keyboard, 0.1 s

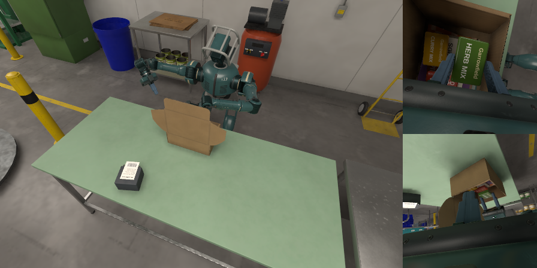R -289 815 1122, 46 76 -46, 71 0 70, 0. L -46 908 954, -45 88 18, 37 0 93, 54. Base. Camera 1857, 2 74 68, 100 -2 0

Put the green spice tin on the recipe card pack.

L> a4 f11 x9
